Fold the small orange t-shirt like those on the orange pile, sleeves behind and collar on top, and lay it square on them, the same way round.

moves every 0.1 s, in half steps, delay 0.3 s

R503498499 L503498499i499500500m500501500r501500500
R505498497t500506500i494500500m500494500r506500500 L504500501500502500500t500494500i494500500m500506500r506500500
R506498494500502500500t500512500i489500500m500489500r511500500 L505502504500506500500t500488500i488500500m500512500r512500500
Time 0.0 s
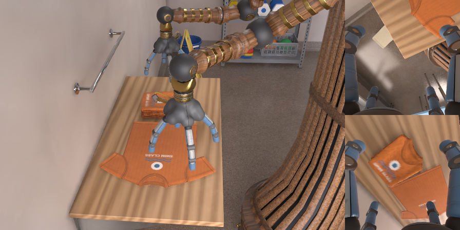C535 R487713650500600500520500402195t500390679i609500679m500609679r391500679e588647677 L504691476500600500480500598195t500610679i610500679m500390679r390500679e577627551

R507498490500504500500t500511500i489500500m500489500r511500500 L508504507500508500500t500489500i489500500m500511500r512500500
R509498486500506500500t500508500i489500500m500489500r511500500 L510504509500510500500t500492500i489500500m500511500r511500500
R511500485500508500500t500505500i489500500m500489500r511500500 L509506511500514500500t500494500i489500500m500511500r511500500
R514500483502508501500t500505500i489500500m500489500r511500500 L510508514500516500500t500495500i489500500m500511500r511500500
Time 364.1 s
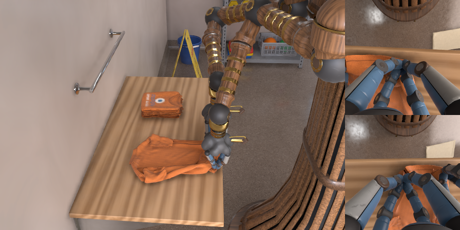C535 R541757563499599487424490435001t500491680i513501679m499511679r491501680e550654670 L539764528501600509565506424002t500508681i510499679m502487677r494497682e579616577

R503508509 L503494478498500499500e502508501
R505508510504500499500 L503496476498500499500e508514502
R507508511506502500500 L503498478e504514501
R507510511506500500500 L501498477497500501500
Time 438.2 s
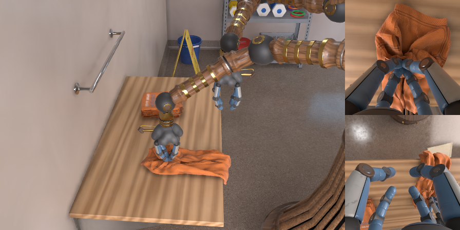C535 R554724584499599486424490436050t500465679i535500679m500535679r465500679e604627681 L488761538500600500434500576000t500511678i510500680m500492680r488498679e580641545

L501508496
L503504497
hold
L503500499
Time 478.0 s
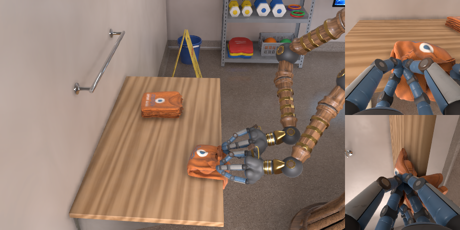C535 R553761553403523503514567427003t500491681i510500683m499513681r493502682e633689637 L543760519407524527502429571000t500512679i512498680m500493680r487499679e672678552

R506494500501496504500 L520492498501496504500
R506498500501496504500 L521496498501494504500
R505500497501498504500 L522500496501494504500
R507502498501498504500 L522506496501494504500
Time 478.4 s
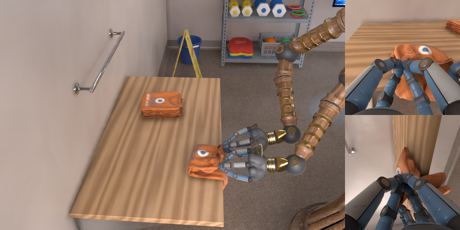C535 R554760553402521500514567428003t500491681i510500683m499513681r493502682e633687638 L546757519405521524502429571000t500512679i512498680m500493680r487499679e675677554

R507504498501498504500 L521510498501494504500
R507506498501498504500 L520512498501494504500
R505508497501498504500 L516514497501496504500
R505508497501498504500 L511516497500498506500
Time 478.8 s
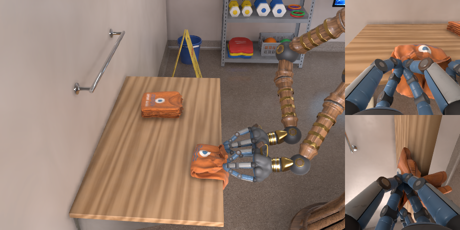C535 R555760553402518499513568428003t500491681i510500683m499513681r493502682e633688638 L551758519404518520501429571000t500512679i512498680m500493680r487499679e678676554

R505508497501498504500 L509518499501498504500
R504508499 L507514498501498503500
R503506499501498503500 L505510497
hold
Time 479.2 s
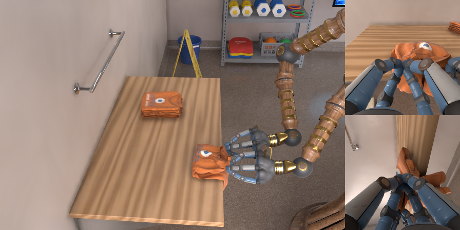C535 R556762552401514497512569429003t500491681i510500683m499513681r493502682e634689636 L553762518403515518502429570000t500512679i512499680m500493680r487499679e679678553

R503500497500500500500
hold
hold
hold
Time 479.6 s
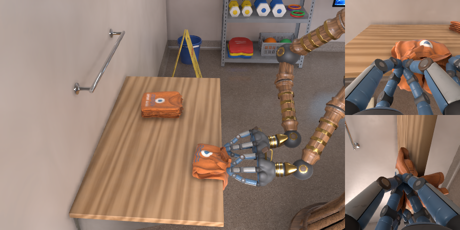C535 R556763552401514497512569429003t500491681i510500683m499513681r493502682e634690636 L553763518403514517502429570000t500512679i512499680m500493680r487499679e679679552

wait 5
L503498499499500502500
hold
hold
hold
hold
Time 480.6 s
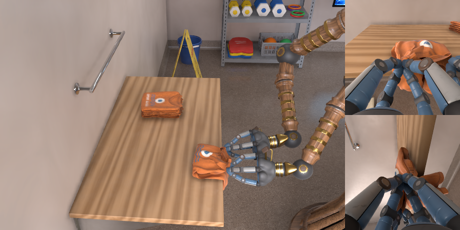C535 R556763552401514497512569429003t500491681i510500683m499513681r493502682e634690636 L554763518403514517503429571000t500512679i512499680m500493680r487499679e679679552

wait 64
Lt500489491i479501484m500518486r519501485
Lt500523501i522501502m500477502r481501500
Lt500548502i554501501m500442501r446501503
Lt500557501i559501501m501437502r442501502
Lt500536498m501459498
Lt500515498i518500498m500480498
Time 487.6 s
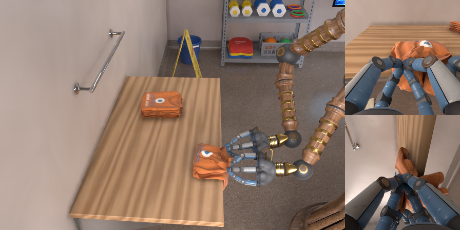C535 R556763552401514497512569429003t500491681i510500683m499513681r493502682e634690636 L554763518403514517503429571044t500536681i531500681m499472681r469500679e679679552

Lm500492499r494500499
hold
hold
hold
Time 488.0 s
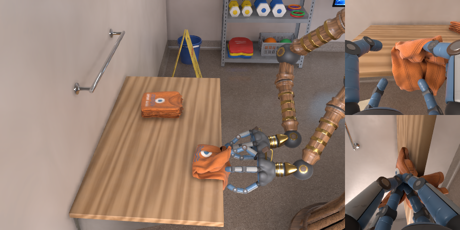C535 R556763552401514497512569429003t500491681i510500683m499513681r493502682e634690636 L554763518403514517503429571124t500572679i572500679m500428679r428500679e679679552

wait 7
L505500497
L507500498
L507498498
L509498497
L512500495501500503500
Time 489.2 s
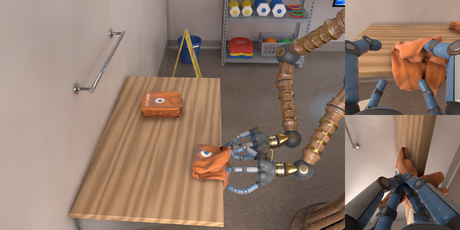C535 R556763552401514497512569429003t500491681i510500683m499513681r493502682e634690636 L554763518403514517503429571125t500572679i572500679m500428679r428500679e679679552

L514500496e512508495
L514502496e518512495
L514500494e523512493
L514500494499500502500e526514489
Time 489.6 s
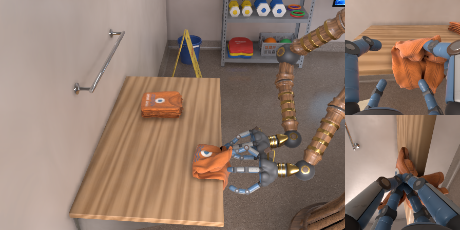C535 R556763552401514497512569429003t500491681i510500683m499513681r493502682e634690636 L557763518402513518503429570125t500572679i572500679m500428679r428500679e681680552

L516502495e529516488
L518504495501498503500e531518487
L518502495501498503500e534518485
L516502495e535518484
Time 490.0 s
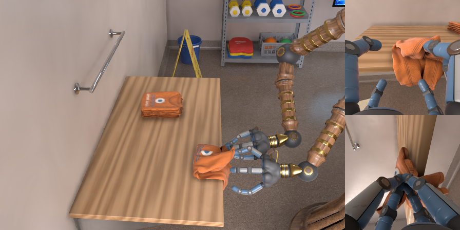C535 R556763552401514497512569429003t500491681i510500683m499513681r493502682e634690636 L560764517402512518504429570125t500572679i572500679m500428679r428500679e688683550

L516502490499498502500e535520484
L515502492501498504500e533520483
L515504492e527518481
L513504493e522516482
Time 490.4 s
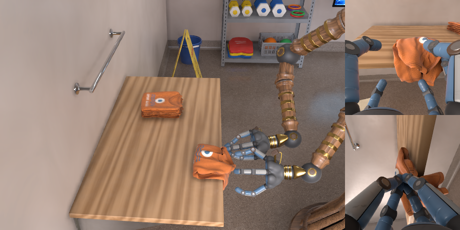C535 R556763552401514497512569429003t500491681i510500683m499513681r493502682e634690636 L562764516402511517504429570125t500572679i572500679m500428679r428500679e696687547

L508504494499500502500e515514486
L504506493499498502500e508512488
L502506494499498502500e506512489
L502508494e504512489
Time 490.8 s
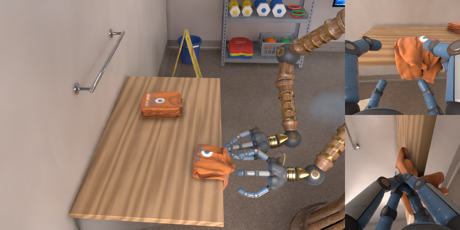C535 R556763552401514497512569429003t500491681i510500683m499513681r493502682e634690636 L565766515402509516505429570125t500572679i572500679m500428679r428500679e701690543

L503508490501500503500e502512488
L503508490e500512487
L503512490499498502500e502512486
L502512492e502512486
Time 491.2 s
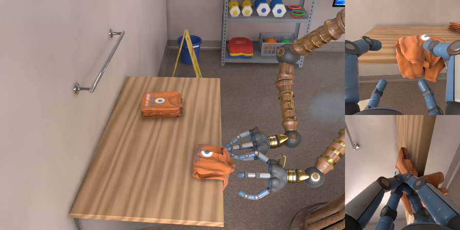C535 R556763552401514497512569429003t500491681i510500683m499513681r493502682e634690636 L565768513401507516506429570125t500572679i572500679m500428679r428500679e702693541

L502512492e500512487
L503512490501500503500e498514487
L503512490e498514487
L501510490e497510489
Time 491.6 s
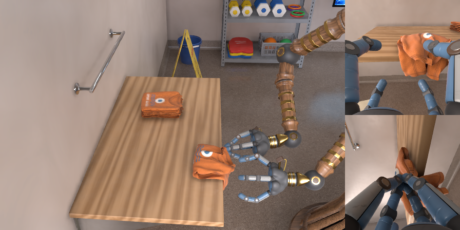C535 R556763552401514497512569429003t500491681i510500683m499513681r493502682e634690636 L565770512401507515506429570125t500572679i572500679m500428679r428500679e703695538

L500508492e497508491
L502508494e496508492
L501506496e498506493
L501504496499498502500e497504495
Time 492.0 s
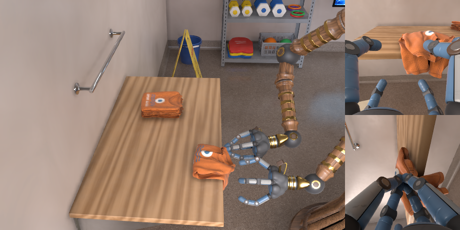C535 R556763552401514497512569429003t500491681i510500683m499513681r493502682e634690636 L565773510401506515506429570125t500572679i572500679m500428679r428500679e703698535

L501502496e497502497
L501500496500500500500e496502499
hold
hold
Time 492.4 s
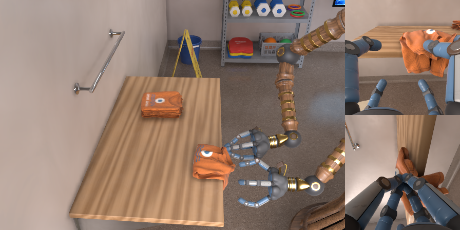C535 R556763552401514497512569429003t500491681i510500683m499513681r493502682e634690636 L565774510401505514506429570125t500572679i572500679m500428679r428500679e702699534

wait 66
L501502498t500502500i502500500m500498500r498500501
L499504496t500508500i508500500m500492500r492500501
L498506493500498500500t500513500i513500500m500487500r487500500
L497508491t500516500i516500500m500483500r484500500
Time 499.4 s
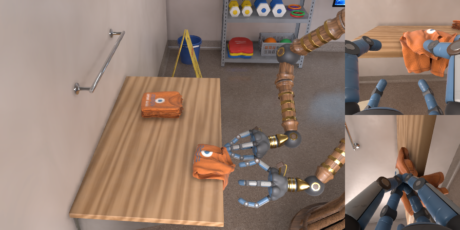C535 R556763552401514497512569429003t500491681i510500683m499513681r493502682e634690636 L565774510401505514506429570125t500573679i572500679m500428679r427500679e702699534

L495510490501498503500t500515499i515500499m500485499r485500499
L492510487501496503500e468502502
L489508488t500505500i505500500e462498509
L488506490499498502500t500501500i502500500m500498500e467498506
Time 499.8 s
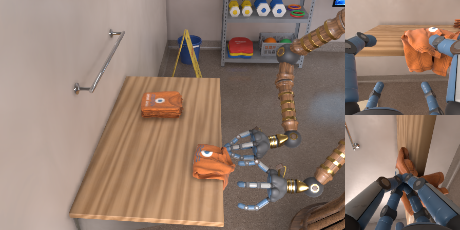C535 R556763552401514497512569429003t500491681i510500683m499513681r493502682e634690636 L564776508401504513506429570165t500593679i591500679m500408679r408500679e700700533

L488502490
L486500491
L484498491
L483498493
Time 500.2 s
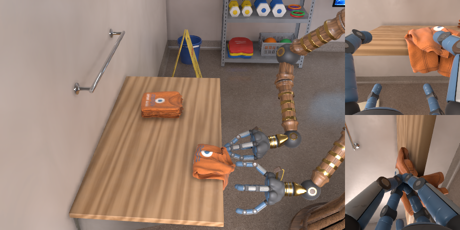C535 R556763552401514497512569429003t500491681i510500683m499513681r493502682e634690636 L561778506401503511506429571170t500595679i595500679m500405679r406500679e693700534

L483498495
L483498495
L482498497
L482496498
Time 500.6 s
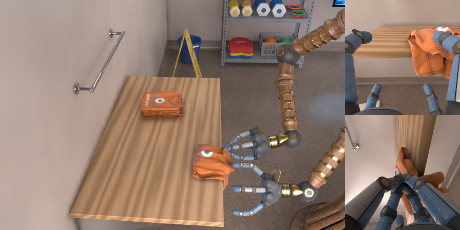C535 R556763552401514497512569429003t500491681i510500683m499513681r493502682e634690636 L557778505401503511506429571170t500595679i595500679m500405679r406500679e691701533

L482498498
L484498499
L484498499
L483498501
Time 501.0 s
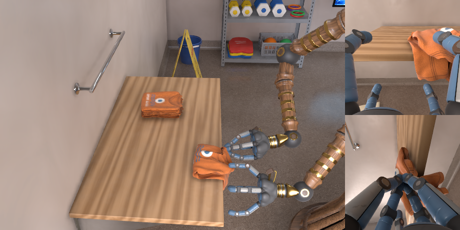C535 R556763552401514497512569429003t500491681i510500683m499513681r493502682e634690636 L552777505401503511506429571170t500595679i595500679m500405679r406500679e688702532

L483498501e495506490
L483498501e500510485
L488498498e497508491
L490498499e493504496
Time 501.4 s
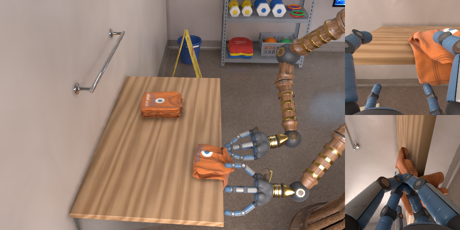C535 R556763552401514497512569429003t500491681i510500683m499513681r493502682e634690636 L549777505401503511506429571170t500595679i595500679m500405679r406500679e686703531

L492498500e492502498
L494498498e494500498
Le496500499
hold
